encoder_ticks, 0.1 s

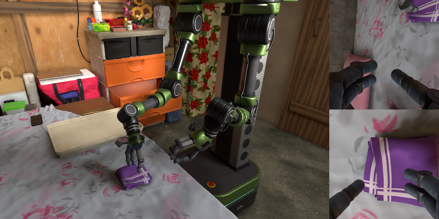R joints -22 22 70 47 -70 100, 592 86 548, 13 19 -97, 3 -98 -19, 56, tips 0 -37 145, 12 36 147, -12 36 146. L joints 23 -6 125 18 -107 -28, 517 289 690, 82 -26 -51, -53 0 -85, 20, tips 0 19 146, 12 -18 146, -12 -18 146. Torso joints 368. Base. Camera 911 847 1192, -48 -77 -41, -85 53 0
1798,2302,2844,2584,1251,3187,56,0,-37,145,12,36,147,-12,36,146,2312,1979,3470,2252,833,1735,20,0,19,146,12,-18,146,-12,-18,146,368,0,0,2048

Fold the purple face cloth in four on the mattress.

1829,2292,2903,2605,1195,3208,56,0,-37,145,12,36,147,-12,37,146,2312,1979,3470,2252,833,1735,20,0,19,146,12,-18,146,-12,-18,146,368,0,0,2048
